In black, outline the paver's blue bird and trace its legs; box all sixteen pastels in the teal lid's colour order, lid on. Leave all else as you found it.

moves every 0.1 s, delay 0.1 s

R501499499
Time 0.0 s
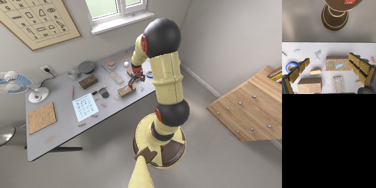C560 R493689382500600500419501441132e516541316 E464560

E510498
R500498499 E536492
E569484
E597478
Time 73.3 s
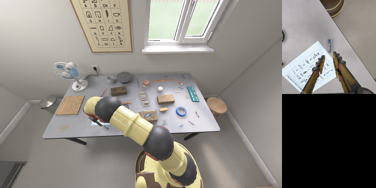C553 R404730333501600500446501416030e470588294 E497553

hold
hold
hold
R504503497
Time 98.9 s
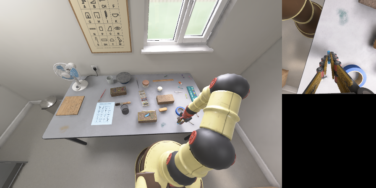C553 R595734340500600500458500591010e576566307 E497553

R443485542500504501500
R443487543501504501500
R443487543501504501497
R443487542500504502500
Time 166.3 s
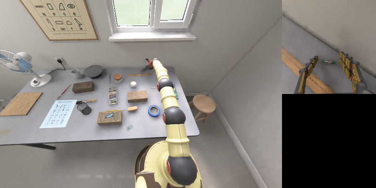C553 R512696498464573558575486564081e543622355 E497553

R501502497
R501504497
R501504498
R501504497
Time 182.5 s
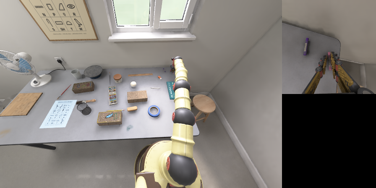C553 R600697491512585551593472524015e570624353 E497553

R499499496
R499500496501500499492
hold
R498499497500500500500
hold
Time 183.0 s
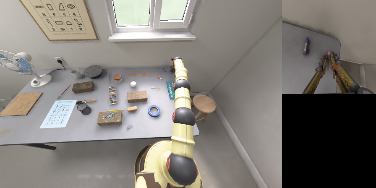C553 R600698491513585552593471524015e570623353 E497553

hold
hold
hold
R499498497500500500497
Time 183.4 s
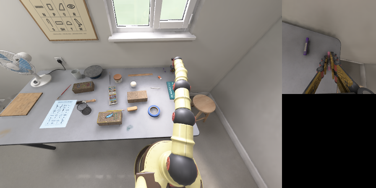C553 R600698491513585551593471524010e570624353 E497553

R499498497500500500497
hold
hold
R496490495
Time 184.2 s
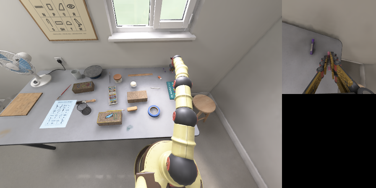C553 R591690486512586550592471528010e565608349 E497553

R438483467494490499500
R435490466493487499500
R435491466492486500500
R435491467491485500500
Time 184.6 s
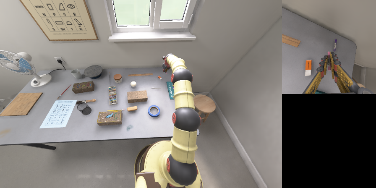C553 R565685473505589545585472545010e555589342 E497553

R434490467491484500500
R434490466491482501500
R434490466491481502500
R435490466492481502500
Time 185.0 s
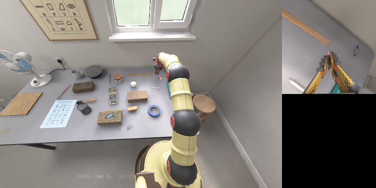C553 R539681460496594534571479567010e545580337 E497553

R434491467492480503500
R434490467493479504500
R435491467493479504500
R435491466494479504500
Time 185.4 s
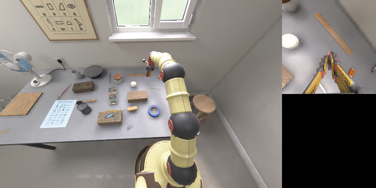C553 R512678446485596523550488586010e536575333 E497553

R434492466494479505500
R434493467495479506500
R435497467496480507500
R435499467496480507500
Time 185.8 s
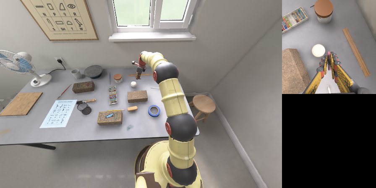C553 R485676433474596511524496597010e528573330 E497553

R434500466497481508500
R434504467498482508500
R436508466498483508500
R437513467498485507500
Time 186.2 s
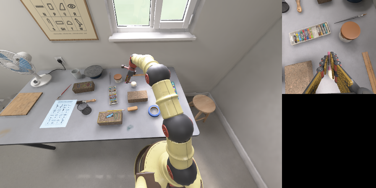C553 R461678421465594501502500600010e521574328 E497553

R438515469499486507500
R444515471500489506500
R451513474500491506500
R460509479500493505500
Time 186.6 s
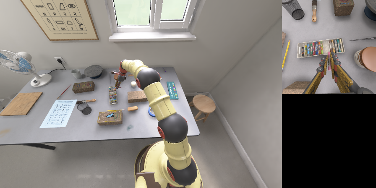C553 R435685408458590492482500598010e509579327 E497553

R469508484500495504500
R480505490
R488503493500498502500
R495499497500499501500
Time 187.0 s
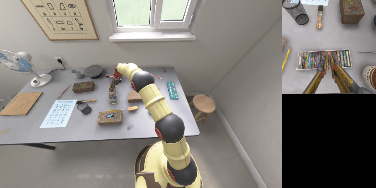C553 R426688403456589490477499597010e504582326 E497553

hold
hold
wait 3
R502498499
R503498499
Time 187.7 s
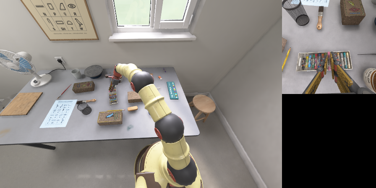C553 R425688403455589490477500597010e504582327 E497553

hold
hold
hold
R500505498
R500511498499500501500
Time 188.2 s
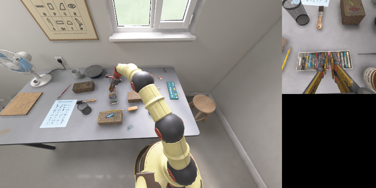C553 R425688403455589490477500597010e504582327 E497553

R500514498
R501510499500501501506
R501504499
R501499499501500500500
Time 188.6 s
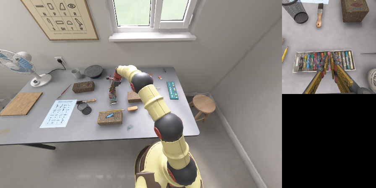C553 R425694402455588489477501597010e503585328 E497553

hold
hold
hold
hold
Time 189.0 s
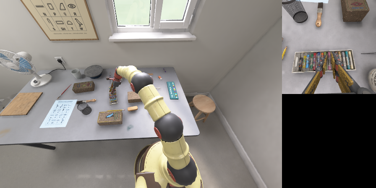C553 R425694403455589490477500597016e503585328 E497553

hold
R503490500
R508483502500500500506
R521475510500503499500
R537474517500505497500
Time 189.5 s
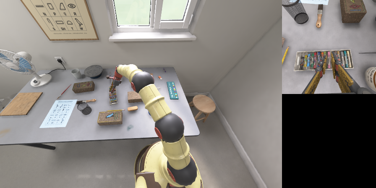C553 R429689404455589490479500598016e506582327 E497553

R550473525500509495500
R557476528500512494500
R560479529500514493500
R561481530501516493500
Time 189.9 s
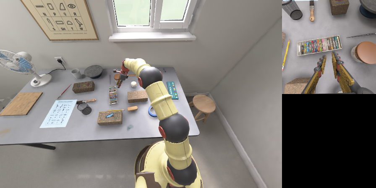C553 R447681414460591496492501600022e513577327 E497553

R562484531502518492500
R563488531503519492500
R563493531503520492500
R563497531504521492500
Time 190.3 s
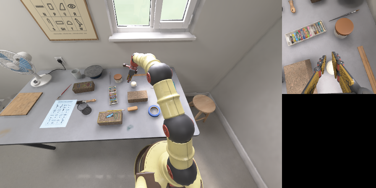C553 R475675429471595509521497598022e524572328 E497553

R564500531505523493500
R564501531506524494500
R564504531507524495500
R564505532508523495500
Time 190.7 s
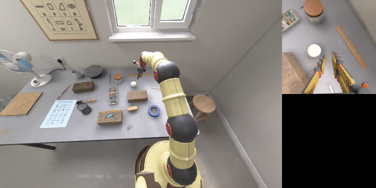C553 R501676442484596524551488585022e532571329 E497553

R564508531508523496500
R563507532509523497500
R563508531510522498500
R563508531510521498500
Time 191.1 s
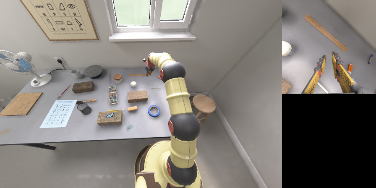C553 R523679454495593536571478567022e537573331 E497553

R564508531510520499500
R563507532510519500500
R563508531510517500500
R561507530510515500500
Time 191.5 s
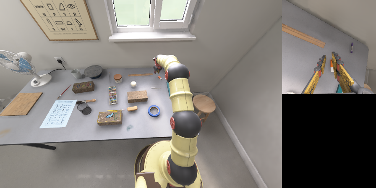C553 R552683468508587548587471539022e548582338 E497553

R555506527509512500500
R547505524507510500500
R538504519506507500500
R529504514505505500500
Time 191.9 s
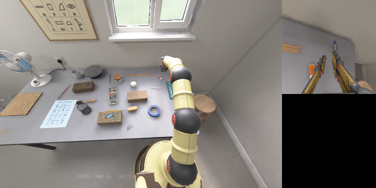C553 R570685478514583554592469524022e554588341 E497553

R520502509503503500500
R512499506502502500500
R505499502
R501499500
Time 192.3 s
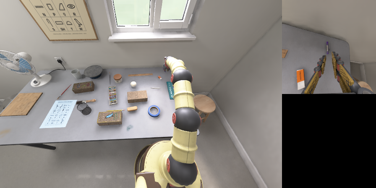C553 R578687482516581556593469519022e558594344 E497553

hold
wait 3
R499498498
hold
hold
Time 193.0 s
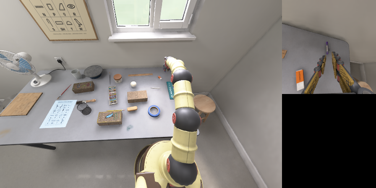C553 R578687482516581556593468519022e558594344 E497553

hold
R499499506
R498501513499501500500
R496505524498501501500
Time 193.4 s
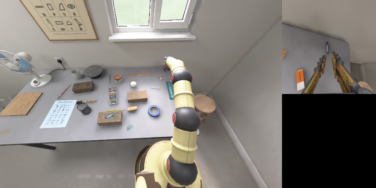C553 R577687483516581557593468519022e557595345 E497553

R496509530498501501500
R496512527
R497514518500501500500
R498511509
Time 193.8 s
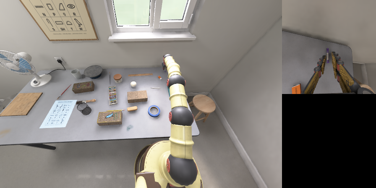C553 R576691493516583553593470519022e557614353 E497553

R499508502
hold
hold
hold
